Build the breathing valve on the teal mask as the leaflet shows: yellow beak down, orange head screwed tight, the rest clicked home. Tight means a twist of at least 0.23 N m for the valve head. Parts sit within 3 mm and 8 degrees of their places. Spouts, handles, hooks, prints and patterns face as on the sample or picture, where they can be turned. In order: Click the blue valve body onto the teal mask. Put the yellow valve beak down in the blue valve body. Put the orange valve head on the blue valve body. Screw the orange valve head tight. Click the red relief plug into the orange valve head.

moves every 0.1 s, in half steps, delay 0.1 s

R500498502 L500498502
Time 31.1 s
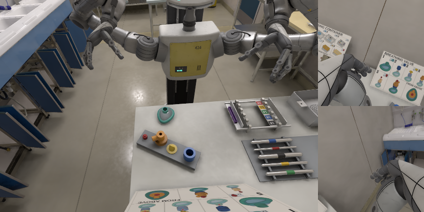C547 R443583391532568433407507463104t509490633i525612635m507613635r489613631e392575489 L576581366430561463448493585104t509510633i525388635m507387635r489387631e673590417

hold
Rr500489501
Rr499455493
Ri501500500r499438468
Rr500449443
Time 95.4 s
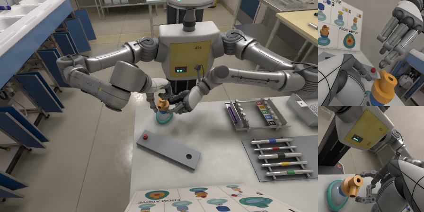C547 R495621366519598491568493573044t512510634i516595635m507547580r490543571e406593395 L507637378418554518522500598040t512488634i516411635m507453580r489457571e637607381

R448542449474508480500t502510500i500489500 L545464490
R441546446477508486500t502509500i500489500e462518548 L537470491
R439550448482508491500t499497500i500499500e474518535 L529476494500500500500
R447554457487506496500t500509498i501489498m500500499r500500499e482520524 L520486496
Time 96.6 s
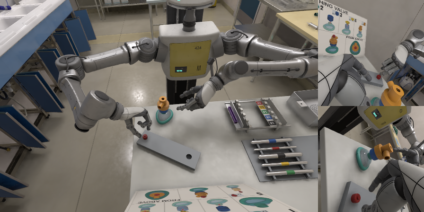C547 R476642348529590469574500568019t515526634i517575635m507547580r490543571e394603409 L517629375418554518521500598040t512488634i516411635m507453580r489457571e650597390

hold
R503508504
R501522504
R501534504
R501538504t500502500
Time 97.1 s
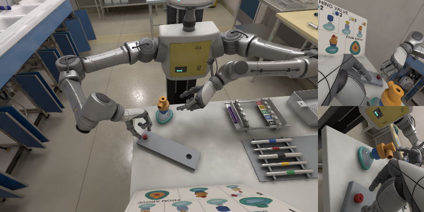C547 R476646348529591469574500568021t514525634i516576635m507547580r489543572e393603410 L517629375418554518522500598040t512488634i516411635m507453580r489457571e650597390

R501530504498498500500t501505500i500496500
R503514504
R502504502t501504500i500496500
R502500502t501504500i500496500
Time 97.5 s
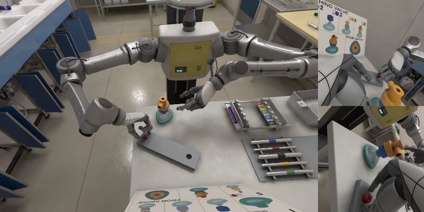C547 R476651348529590468573500568015t515529634i516573635m507547580r489543572e393606410 L517629375418554518522500598040t512488634i516411635m507453580r489457571e650597390

Ri500496500
Rt501503500i500496500
Rt500503500i500496500
Rt500503500i500496500
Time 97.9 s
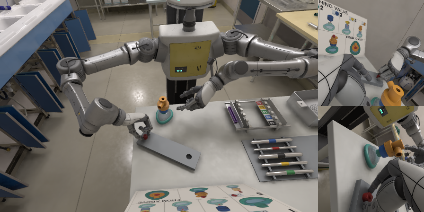C547 R476651348529590468573500568009t516533634i517569635m507547580r489543572e393606410 L517629375418554518522500598040t512488634i516411635m507453580r489457571e650597390

Rt500501500i500496500
Rt500508498i501492498r500500499
Rt502525491i504476490m500500497r500500497
R502494502t505540481i508463480
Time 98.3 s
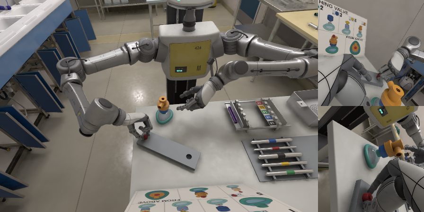C547 R476651348529590468573500568006t516534634i517566635m507547580r489543571e393606410 L517629375418554518522500598040t512488634i516411635m507453580r489457571e650597390

R502488502t505542478i508461477m500500496r500500497
R500478502t506543478i509460477m500500497r500500497
R501468504t506542478m500500497r500500497
R506456511t505542478m500500497r500500497
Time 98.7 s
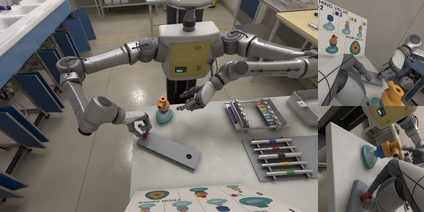C547 R476648348529590468573500568004t516536634i517565635m507547575r489543567e393605410 L517629375418554518522500598040t512488634i516411635m507453580r489457571e650597390

R514444520t505541478i509459476m500500497r500501497
R528436540t505541478m500500497r500501497
R539430558500498500500t505541478m500500497r500501497
R545430569t505541478m500500497
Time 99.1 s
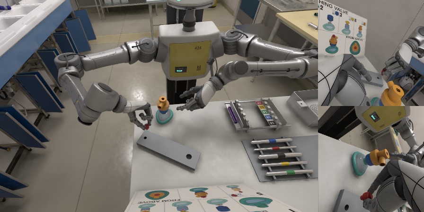C547 R480636354529590468573501568003t516537633i517566635m507547572r489544563e393601411 L517629375418554518522500598040t512488634i516411635m507453580r489457571e650597390

R544430573500496500500t505541479m500501497r500501498
R544430573t505540479
R544434573t505540479r500502499
R544446569502498500500t505541479
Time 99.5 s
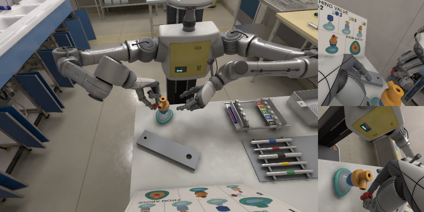C547 R489622369529590468572501570004t516537633i517566635m507548568r489546560e393594413 L517629375418554518522500598040t512488634i516411635m507453580r489457571e650597390

R540462562t505541479
R530484543502498498500t505541479
R517502525t505541479
R506508511t505540479
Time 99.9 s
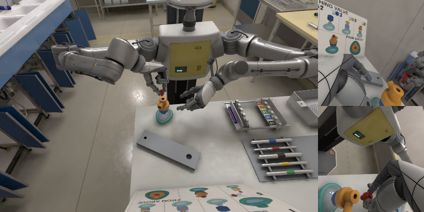C547 R496616380529590469571501570004t516537633i517566635m507548568r489547560e394590413 L517629375418554518522500598040t512488634i516411635m507453580r489457571e650597390

Rt505540479
Rt505540479
Rt505540479
R502500502t505540479
R502506502t505540479
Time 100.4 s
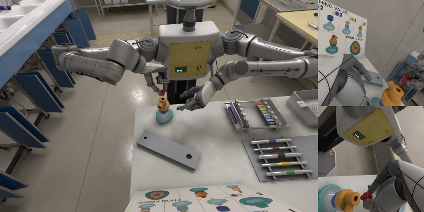C547 R497616381530590469571500570004t516537633i517566635m507548568r489547560e394590413 L517629375418554518522500598040t512488634i516411635m507453580r489457571e650597390

R502516502t505540479
R502522502t505540479
R502522502t505540479
R500520500t504540479
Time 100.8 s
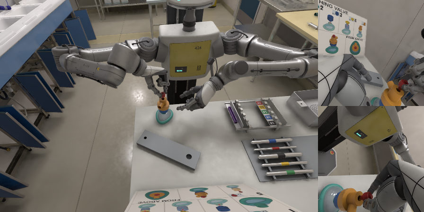C547 R497620380530590470571500571004t516537633i517566635m507548568r489547560e393591413 L517629375418554518522500598040t512488634i516411635m507453580r489457571e650597390

R500520502t504540479
R502518502t504540479
R504516501t504540479
R506520499t504541479
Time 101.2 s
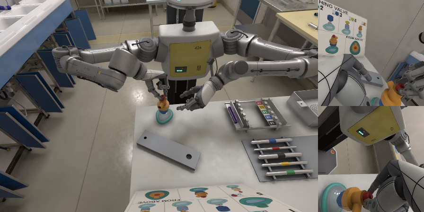C547 R497624380530590469571500570004t516537633i517566635m507548568r489547560e393593413 L517629375418554518522500598040t512488634i516411635m507453580r489457571e650597390

R506526497t506541478
R506528497t506542478
R506528497t506541478e503506493
Rt506542478
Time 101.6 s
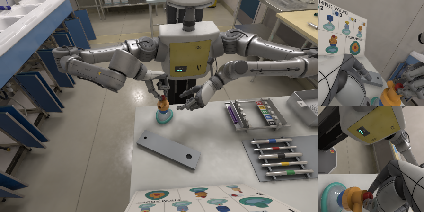C547 R497624380531590469571500570004t516536633i517566635m507548568r489547560e393593413 L517629376418554518522500598040t512488634i516411635m507453580r489457571e650597390

R504522499t506541478i509459477
R504514499t506541478
R504506501t506541478
R502498502t505541479
